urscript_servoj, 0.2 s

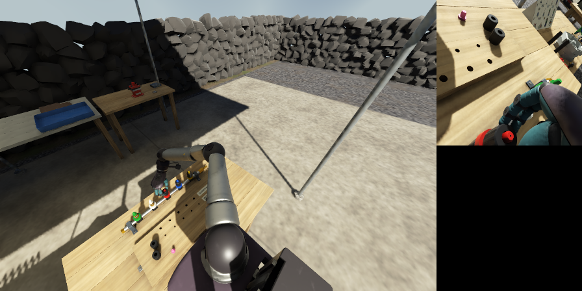R joints 40 88 62 64 143 -74 73, 566 -19 75, -1 -1 -100, -42 91 -1, 25, tips 16 24 124, 24 64 125, 6 63 124, -11 43 56, -22 42 51. Torso joints 850. Base. Camera 1 92 890, 51 -53 -68, -72 -69 0
servoj([0.6999, 1.5398, 1.0893, 1.1201, 2.4906, -1.2914, 1.2697])
rq_move(188)
set_thumb([0.016, 0.024, 0.124])
set_index([0.024, 0.064, 0.125])
set_middle([0.006, 0.063, 0.124])
set_ring([-0.011, 0.043, 0.056])
set_little([-0.022, 0.042, 0.051])
set_torso([0.850])
set_base([0.000, 0.000, 0.0000])

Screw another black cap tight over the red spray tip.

servoj([0.6845, 1.5469, 1.0891, 1.0939, 2.4822, -1.3292, 1.2257])
rq_move(227)
set_thumb([0.016, 0.035, 0.121])
set_index([0.023, 0.059, 0.124])
set_middle([0.006, 0.059, 0.123])
set_ring([-0.010, 0.043, 0.056])
set_little([-0.022, 0.041, 0.051])
set_base([0.000, 0.000, 0.0004])
